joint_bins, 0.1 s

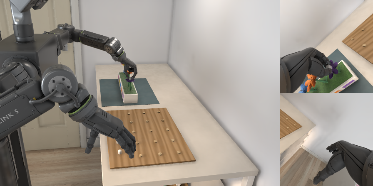R joints -63 72 92 125 88 -81 17, 360 -440 286, 0 0 -100, 100 0 0, 81, tips 13 -10 103, 18 89 104, 3 90 105, -11 90 102, -24 88 86. L joints 98 91 -105 123 59 -56 47, 452 383 145, 0 0 -100, -100 -9 0, 10, tips 13 -29 105, 19 -52 105, 6 -51 106, -8 -34 54, -18 -33 49. Torso joints 721. Base. Camera 376 -924 661, 9 90 -42, 100 -8 4

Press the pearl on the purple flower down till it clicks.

128 128 128 128 128 128 128 255 128 128 128 128 128 128 128 128 128 128 128 128 128 128 128 128 128 128 128 128 127 128 21 128 128 128 128 128 128 128 128 128 128 128 128 128 128 127 128 128 128 128
